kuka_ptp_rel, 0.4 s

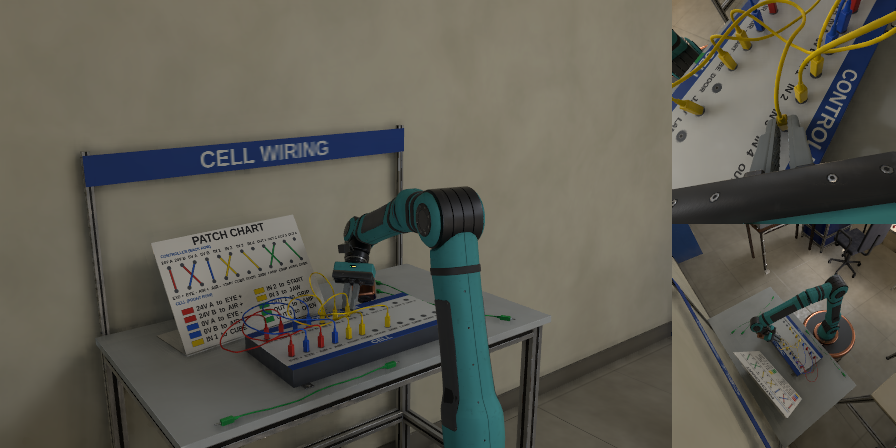R joints 18 10 102 23 105 32, 609 -91 70, -43 53 -73, 78 62 0, 11. Camera -681 878 694, 79 -57 -24, -59 -81 -2

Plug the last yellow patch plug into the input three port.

PTP_REL {A1 -0.04, A2 -0.02, A3 0.19, A4 -0.09, A5 -0.12, A6 -0.04}
GRIP(22.8)
